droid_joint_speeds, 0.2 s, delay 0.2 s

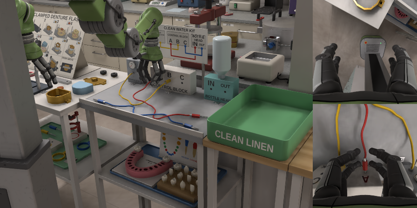R joints 4 46 -8 61 138 126 65, 628 -223 904, -5 5 -100, 40 92 2, 19, tips 18 -18 147, 18 17 146, -18 18 147, -18 -18 146. L joints -10 -45 74 89 106 163 -154, 360 148 987, 0 0 -100, 0 -100 0, 126, tips 18 74 147, 18 -74 147, -18 -74 147, -18 74 147. Torso joints 790. Base. Camera -804 -604 1459, 88 22 -41, 22 -97 -5

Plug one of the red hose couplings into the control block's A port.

[-0.01, -0.01, 0.00, 0.02, -0.01, 0.02, 0.00, 0.96, 0.000, 0.015, 0.000, 0.000, -0.012, 0.000, 0.000, -0.013, 0.000, 0.000, 0.010, 0.000, 0.00, 0.00, 0.00, 0.00, 0.00, 0.00, 0.00, 0.00, 0.000, 0.000, 0.000, 0.000, 0.000, 0.000, 0.000, 0.000, 0.000, 0.000, 0.000, 0.000, 0.000, 0.000, 0.000, 0.00]
